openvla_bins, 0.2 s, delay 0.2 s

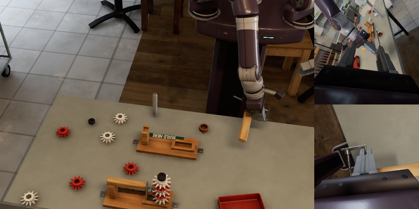R 379 45 1430, 34 68 65, -31 73 -60, 3. L 518 -124 1396, -95 31 5, 14 28 95, 50. Base. Camera 2001, 1 -71 -71

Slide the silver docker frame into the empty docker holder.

120 123 123 136 142 152 0 124 121 122 105 144 133 136 128 128 128
